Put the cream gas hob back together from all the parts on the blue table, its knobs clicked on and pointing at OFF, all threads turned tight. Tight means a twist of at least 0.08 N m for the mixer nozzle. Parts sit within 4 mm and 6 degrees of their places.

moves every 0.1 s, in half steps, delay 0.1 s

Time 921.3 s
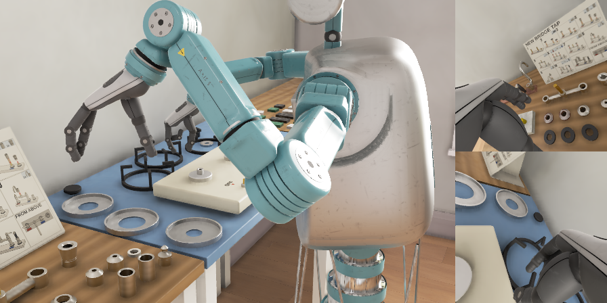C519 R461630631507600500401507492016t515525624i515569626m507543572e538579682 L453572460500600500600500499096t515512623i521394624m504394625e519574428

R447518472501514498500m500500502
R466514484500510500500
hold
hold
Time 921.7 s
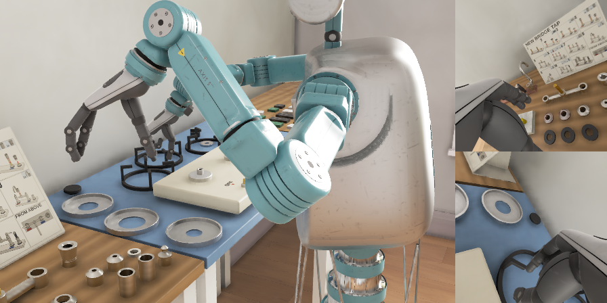C519 R449633625509600500400509503016t515525624i515569626m506543574e526582672 L453572459500600500600500499096t515512623i521394624m504394625e519574428

R500500500
hold
B501501501
B504508511
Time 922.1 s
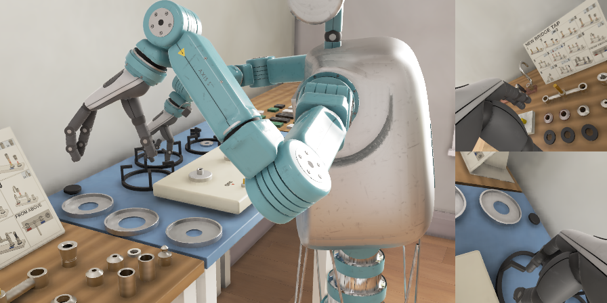C519 R449634625508600500400508504016t515525624i515569626m507543574e525582672 L453572459500600500600500499096t515512623i521394624m504394625e519574428

B508522527
B512537544
B515548555
B515550559
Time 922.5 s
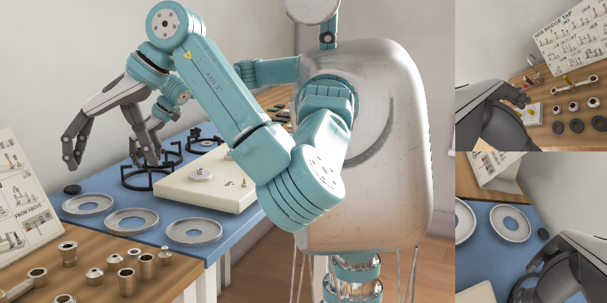C519 R436634602508600500400508494016t515525624i515569626m507543574e503582652 L456572438500600500600500509096t515512623i521394624m504394625e526574409

B514545554
B511535542
R502500504500500500500 B507520524
hold
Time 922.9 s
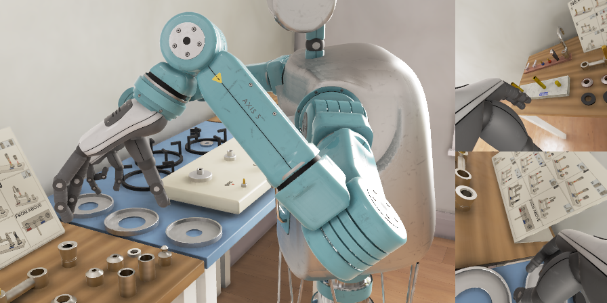C519 R421634566508600502402508480016t515525624i515569626m507543574e485582630 L464572406500600501597500523096t515512623i521394624m504394625e535574392

hold
hold
hold
hold
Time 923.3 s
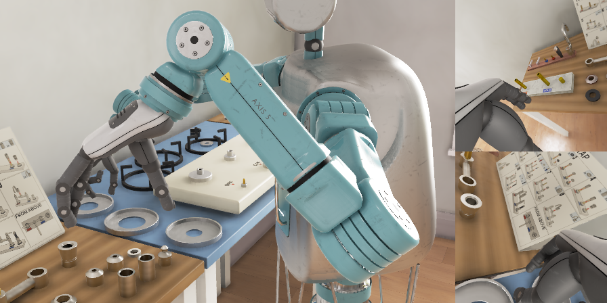C519 R420634564508600502403508479016t515525624i515569626m507543574e483582628 L465572405500600500597500524096t515512623i521394624m504394625e537574390

hold
hold
hold
hold
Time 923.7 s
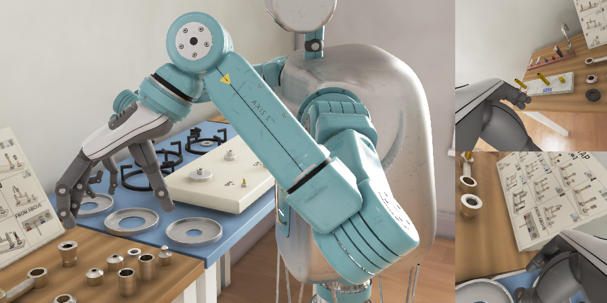C519 R420634564508600502403508479016t515525624i515569626m507543574e483582628 L465572404500600500597500524096t515512623i521394624m504394625e537574390

hold
hold
Rt500497501i499505501
Rt500486502i499516502
Rt500474501i499528500
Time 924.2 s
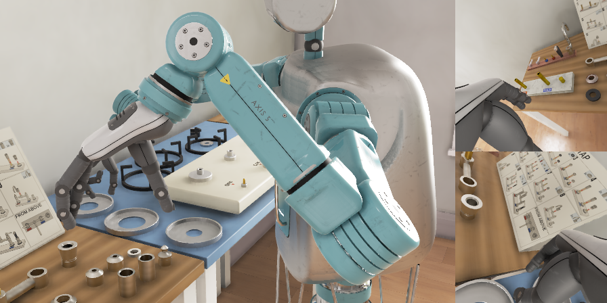C519 R420634563508600502403508479017t515524624i515570626m507543574e483582628 L465572404500600500597500524096t515512623i521394624m504394625e537574390

Rt500469498i500529497
Rt500476497i501520496
hold
hold
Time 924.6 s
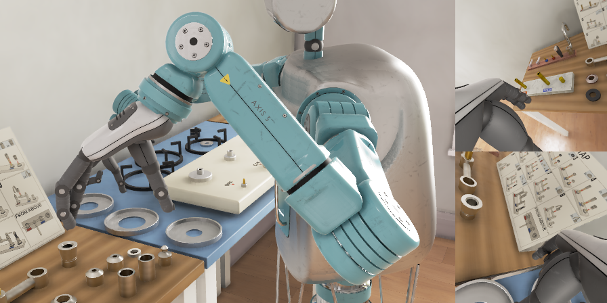C519 R420634563508600502403508479068t515490624i515604624m507543574e483582628 L465572404500600500597500524096t515512623i521394624m504394625e537574390

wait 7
Rt501501500i500496501
Rt500506502i500487502
Rt500512501i500483497
Rt500514501i500486494
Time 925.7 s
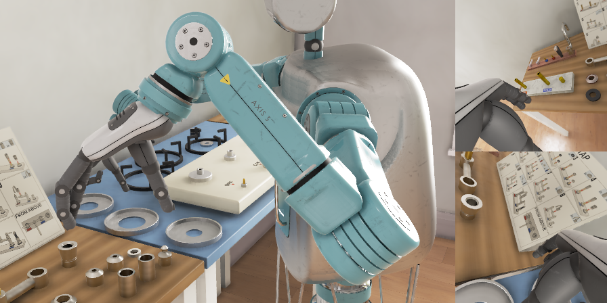C519 R420634563508600502403508479064t515491624i515596625m507543574e483582628 L465572404500600500597500524096t515512623i521394624m504394625e537574390

Rt500511498i500488487
Rt500509493i501489486
Rt500511486i501490490
Rt500510484i501491495
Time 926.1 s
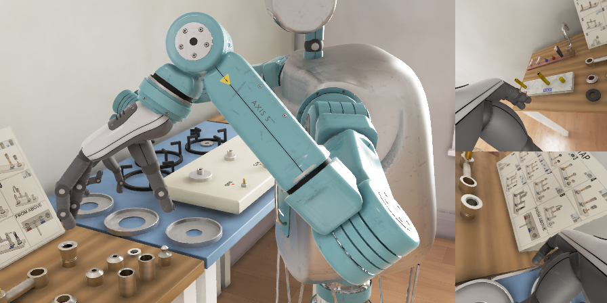C519 R420634563508600502403508479038t515507620i516577610m507543574e483582628 L465572404500600500597500524096t515512623i521394624m504394625e537574390

Rt501511489i501491499
Rt501511495i500495500
Rt502510498i501495500
Rt501509499i500498500
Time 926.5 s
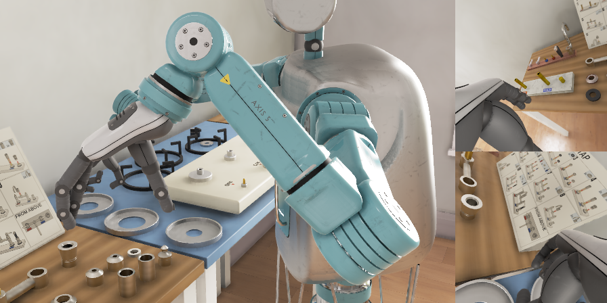C519 R420634563508600502403508479021t516520607i517569608m507543574e483582628 L465572404500600500597500524096t515512623i521394624m504394625e537574390

Rt500499499i501496499m500500499
Ri500498500m499500500
Rt500501500
Rt500503500m500500501
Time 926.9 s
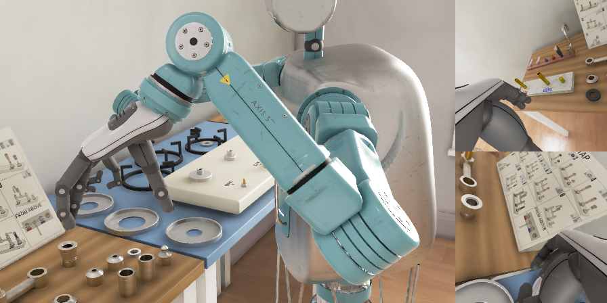C519 R420634563508600502403508479015t517524606i518565607m506543574e483582628 L465572404500600500597500524096t515512623i521394624m504394625e537574390

Rt501504500
Rt500501499i500498499
Rt500505498i501493497m500500498
Rt500502500i500499500m500501500
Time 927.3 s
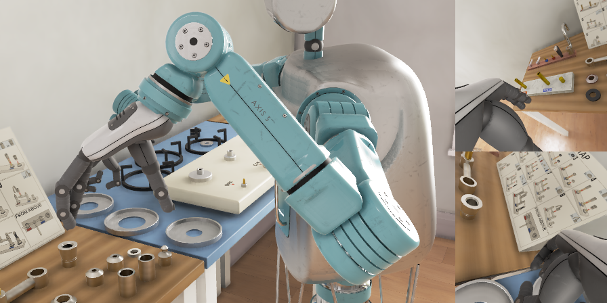C519 R420634563508600502403508479011t517527606i518564607m506543574e483582628 L465572404500600500597500524096t515512623i521394624m504394625e537574390

R501500498t500503500i500498500m500500499
Rt500500501i499504501m500500501
R501502498
hold
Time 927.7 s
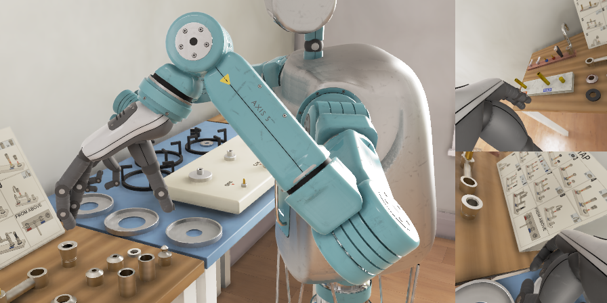C519 R420634563508600502403508479008t517530606i518563607m506543574e483582628 L465572404500600500597500524096t515512623i521394624m504394625e537574390

hold
R501502498
R501504498
R500506500
R500506500
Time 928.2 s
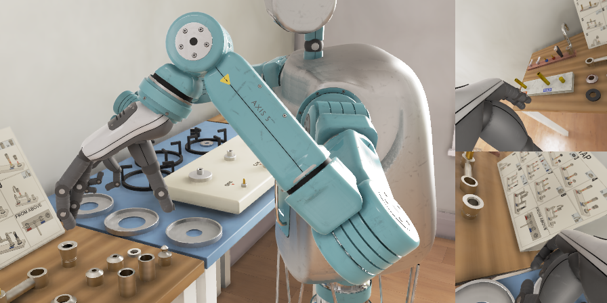C519 R421634563508600502403508479009t517530606i518565607m506543574e483583628 L465572404500600500597500524096t515512623i521394624m504394625e537574390

R500510500
R501514498
R500524500
R500538500
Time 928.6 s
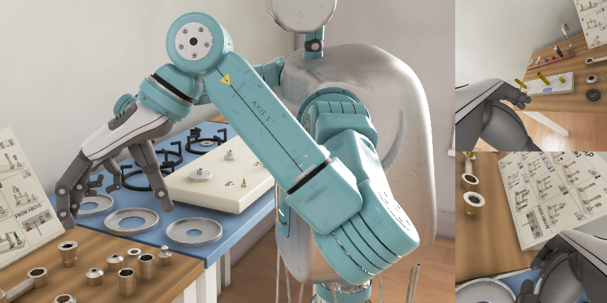C519 R421636563508600502403508479009t517530606i518565607m506543574e483584627 L465572404500600500597500524096t515512623i521394624m504394625e537574390

R500554500
R500566500
R501564498
R501552498
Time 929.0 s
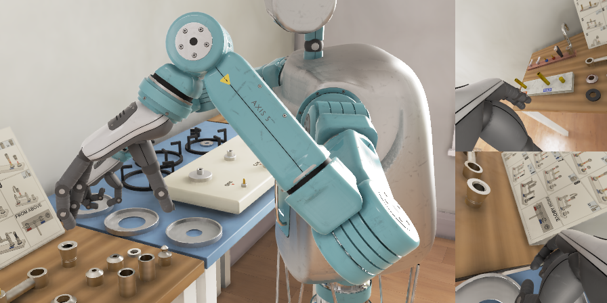C519 R421649563508600502403509479009t517530606i518565607m506543574e484590626 L465572404500600500597500524096t515512623i521394624m504394625e537574390

R500538500
R499530502
R500522500
R500518500e500502497
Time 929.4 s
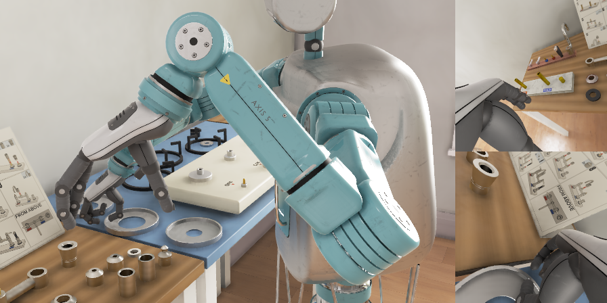C519 R421656563508600502403508479009t517530606i518565607m506543574e485594625 L465572404500600500597500524096t515512623i521394624m504394625e537574390

R500510500
R500504500
Rt501499501
hold
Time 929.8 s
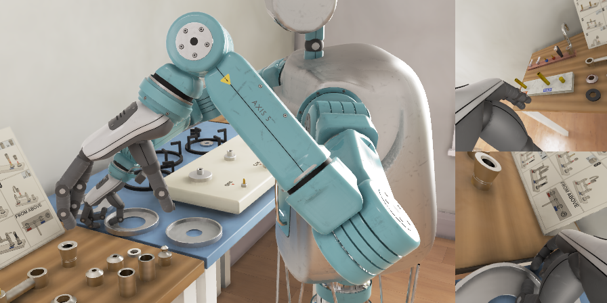C519 R421658563508600502403508479009t517530606i518565607m506543574e484593624 L465572404500600500597500524096t515512623i521394624m504394625e537574390

hold
Rt500503501i500497500
Rt500504501i500496501
Ri500496501
Ri501495500
Rt501502501i501495500
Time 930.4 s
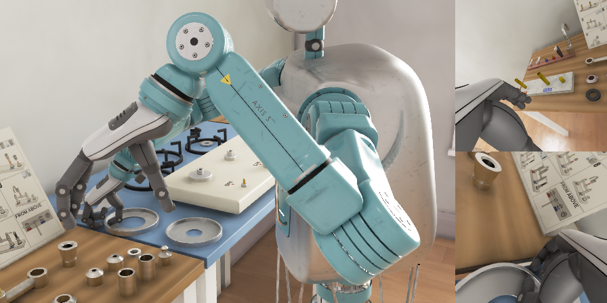C519 R421658563508600502403508479003t517534606i518561608m506543574e484593624 L465572404500600500597500524096t515512623i521394624m504394625e537574390

R500504500i501494500
Rt500502501i500495500
Rt500502501i500495500
Rt500502501i500495500
Rt500502501i500500499
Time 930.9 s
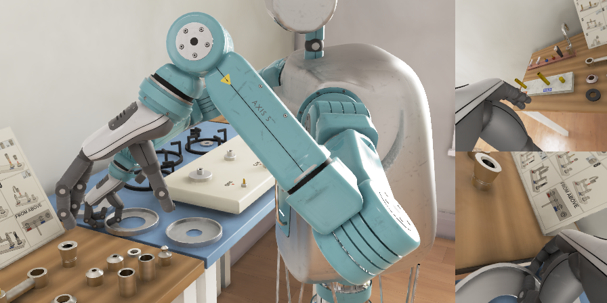C519 R421658563508600502403508479000t517536606i519554609m506543574e484593624 L465572404500600500597500524096t515512623i521394624m504394625e537574390

Rt500503501
Rt501501499i501495497
Rt501505497i502490495m500500497
Rt502509495i503487493
Rt501510495m500500497
R502500501m500500497
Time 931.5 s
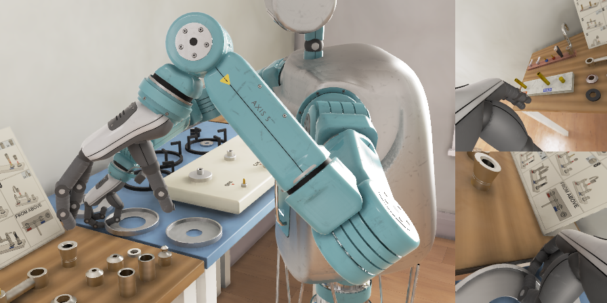C519 R421658563508600502403508479000t518537605i519552608m506543572e484593624 L465572404500600500597500524096t515512623i521394624m504394625e537574390

R502496501m500500497
R500490500m500500497
R504482501500498500500t502511494m500500497
R516472509500490500500
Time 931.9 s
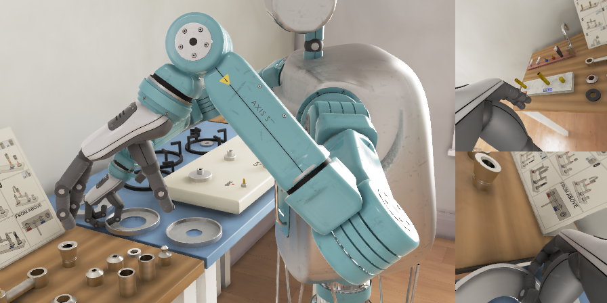C519 R421657563508600502403508479000t517537606i519552608m507543568e484593625 L465572404500600500597500524096t515512623i521394624m504394625e537574390

R530464518500480500500m500500497
R544452528499472502500
R558442534499464502500
R568440541500456500500m500501498
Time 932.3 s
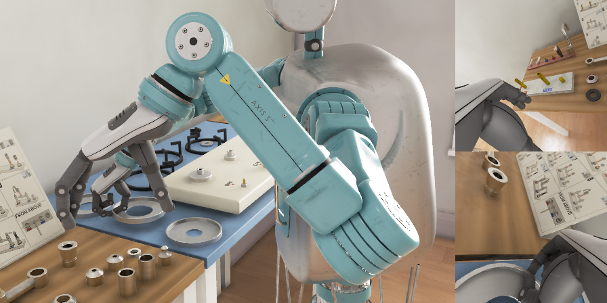C519 R426650566507600502406507467000t518537606i519552608m507544565e488589632 L465572404500600500597500524096t515512623i521394624m504394625e537574390

R577446546500452500500
R586454551498446499500
R593462555498442499500
R595466556497440500500
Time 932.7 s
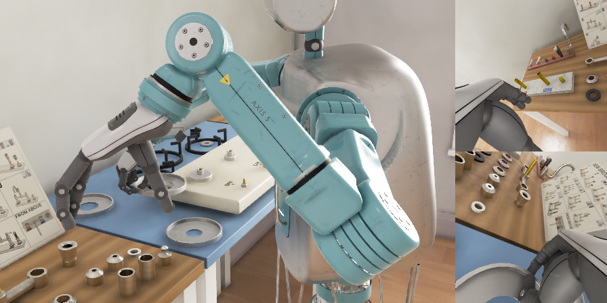C519 R442639576504600504422506437000t518537606i519552608m507545563e502581647 L465572404500600500597500524096t515512623i521394624m504394625e537574390

R595474556497440500500
R592484553498442499500
R586498551498446499500
R575516544498452499500
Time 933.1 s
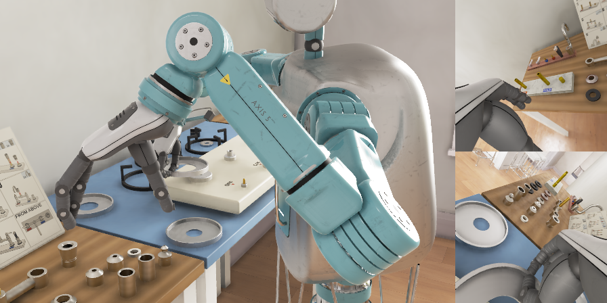C519 R461633587501600504455504411000t518537606i519552608m507545563e520575657 L465572404500600500597500524096t515512623i521394624m504394625e537574390

R561528537498462499500
R544530528500472497500
R530524518500480497500
R515514510
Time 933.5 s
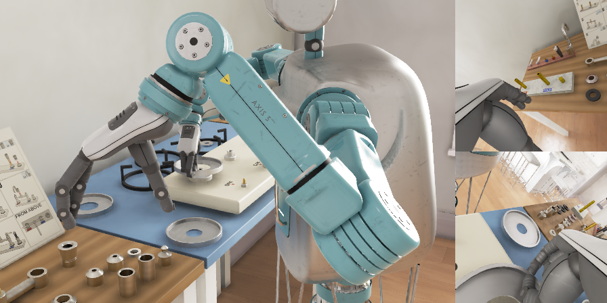C519 R474638595500600503482503402000t518537606i519552608m507545563e530572660 L465572404500600500597500524096t515512623i521394624m504394625e537574390

hold
hold
hold
R497504497506500502500
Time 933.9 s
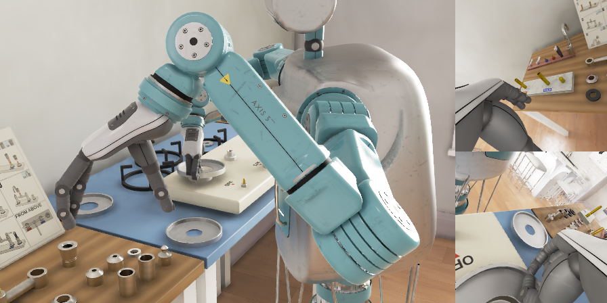C519 R476639596501600503486503401000t518537606i519552608m507545563e531572660 L465572404500600500597500524096t515512623i521394624m504394625e537574390

R494510498509500505500
R496516499507500504500
R500520500
R500518500502500501500
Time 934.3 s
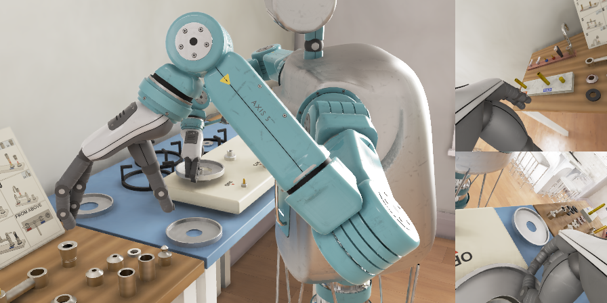C519 R476641596499600507486507401000t518537606i519552608m507545563e530573660 L465572404500600500597500524096t515512623i521394624m504394625e537574390

R500514500
R500512500
R500512500
hold
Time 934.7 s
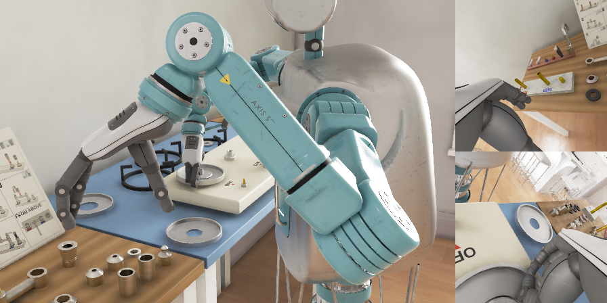C519 R476645596498600507486507401000t518537606i519552608m507545563e529574660 L465572404500600500597500524096t515512623i521394624m504394625e537574390

R500502500
hold
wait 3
R503500500
hold
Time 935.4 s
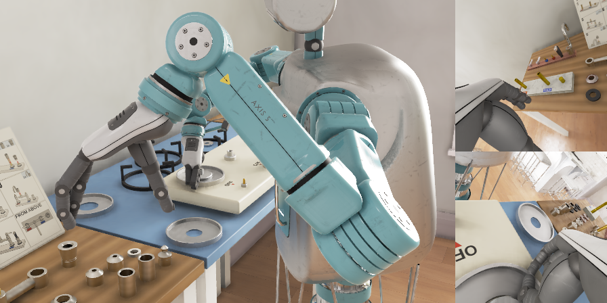C519 R476646596498600507486507401000t518537606i519552608m507545563e529574660 L465572404500600500597500524096t515512623i521394624m504394625e537574390

hold
hold
Rt500506497i501495497
R500498500t501500500i500499500
Rt500499500i500501500
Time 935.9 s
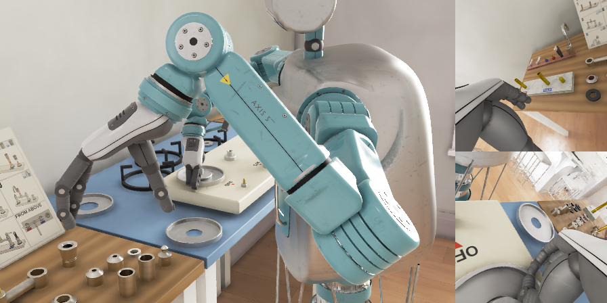C519 R476646596498600507486507401000t518537606i519552608m507545563e529574660 L465572404500600500597500524096t515512623i521394624m504394625e537574390

Rt500498500i500502500
Rt500498500i500503500
Rt500497500i500503500
Rt500492501i499510499m500499504
Rt499491500m500500506
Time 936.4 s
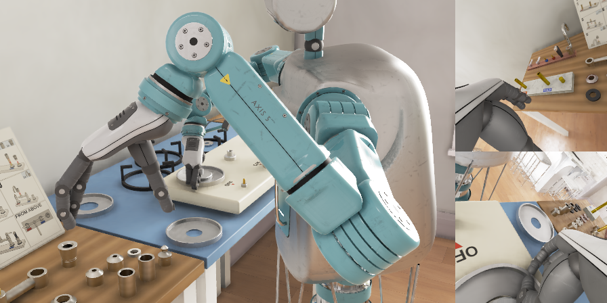C519 R476646596498600507486507401001t518534606i519555609m507545563e529574660 L465572404500600500597500524096t515512623i521394624m504394625e537574390

Rt499491501m500500506
Rt499494501m500500506
Rt500495501m500499505
R500502503
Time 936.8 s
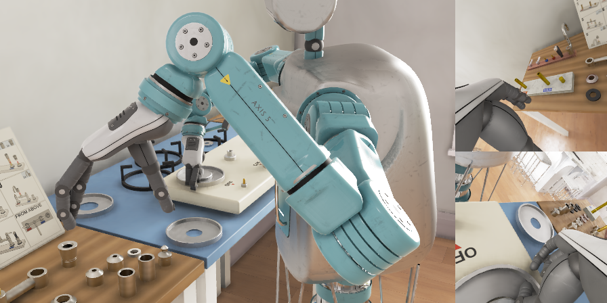C519 R476645596498600508486507401013t517526606i518564608m507544570e529574660 L465572404500600500597500524096t515512623i521394624m504394625e537574390

R500500503m500500502
R500498503t500499500
R500494500
R500486500t500501500
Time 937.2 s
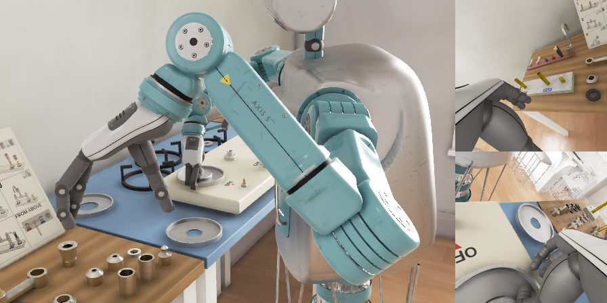C519 R476645596498600508486507401016t517523606i518564608m507543574e530574660 L465572404500600500597500524096t515512623i521394624m504394625e537574390

R500478500t500504500
R500476500t501505500
R499478486t501505500
R499484459t500503500
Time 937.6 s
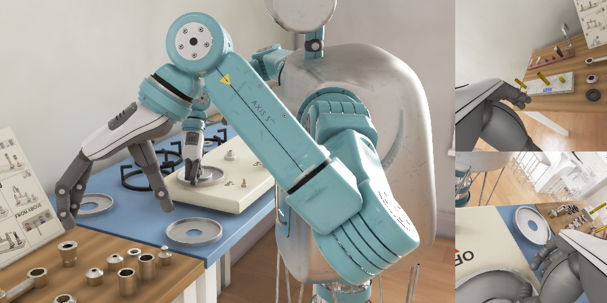C519 R476641596498600508486507401012t517526606i518564608m507543574e530573660 L465572404500600500597500524096t515512623i521394624m504394625e537574390

R498488426e448510487
R497490400500500497500
R498496381
R498506371
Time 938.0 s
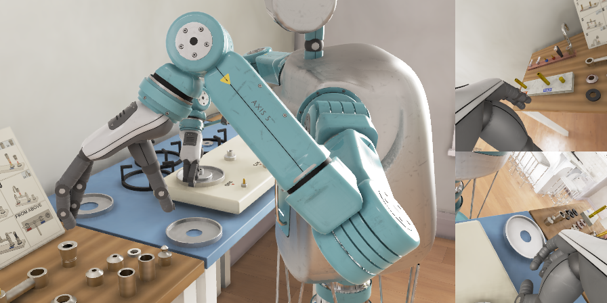C519 R475638582499600508486507401009t517529606i518564608m507543574e521575657 L465572404500600500597500524096t515512623i521394624m504394625e537574390

R498516365500500500500
R499528367e389544414
R499536377500500497500
R498540392
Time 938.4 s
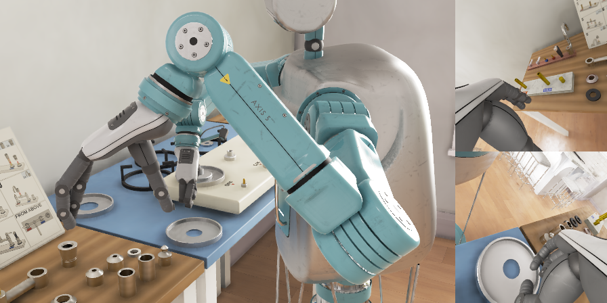C519 R475642551500600509487509401009t517529606i518564608m507543574e492586638 L465572404500600500597500524096t515512623i521394624m504394625e537574390

R498536414
R499528438
R500518463
R500510484
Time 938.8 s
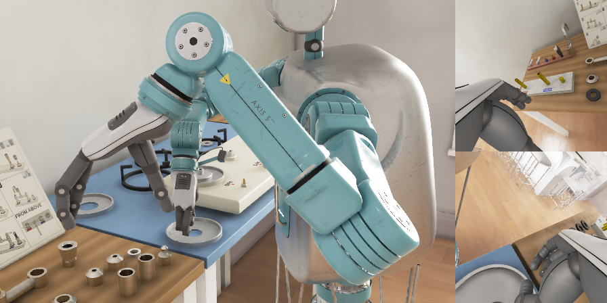C519 R475649536501600509487509401009t517529606i518564608m507543574e485592627 L465572404500600500597500524096t515512623i521394624m504394625e537574390

hold
R500500500
hold
R500502500
R500516503
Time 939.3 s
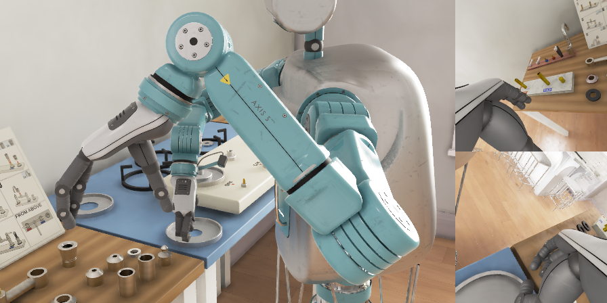C519 R475650534501600508487508401009t517529606i518564608m507543574e485594625 L465572404500600500597500524096t515512623i521394624m504394625e537574390

R499530504
R500534503
R500530500
R500522500
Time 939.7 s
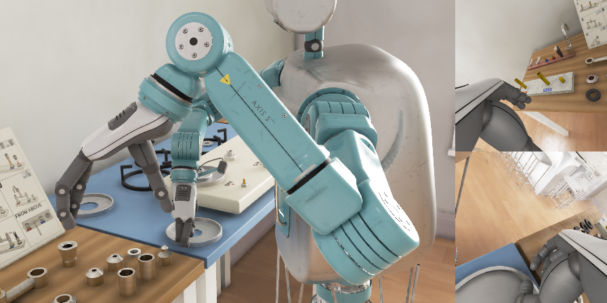C519 R475656534501600508487508401009t517529606i518564608m507543574e486597625 L465572404500600500597500524096t515512623i521394624m504394625e537574390

R500516500
R500508500498502499500
hold
hold
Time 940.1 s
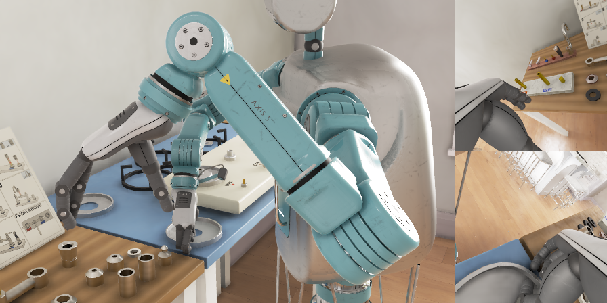C519 R475658534501600508486508401010t517529606i518564608m507543574e487598625 L465572404500600500597500524096t515512623i521394624m504394625e537574390

Rt501501501i500498500
Rt500504500i500495500
hold
Ri500495500
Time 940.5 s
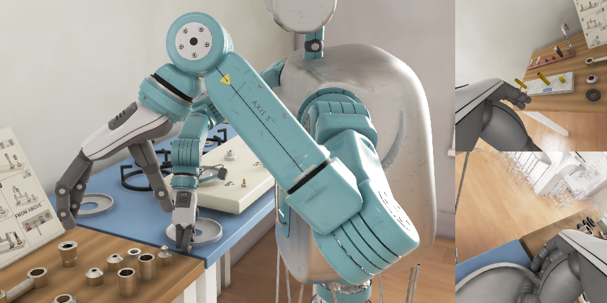C519 R475658534501600508486508401005t517532606i518560608m507543574e487598625 L465572404500600500597500524096t515512623i521394624m504394625e537574390

Rt501502501i501495500
Rt501502501i501495500
Rt501503501i501495500
Rt500503501i500495500
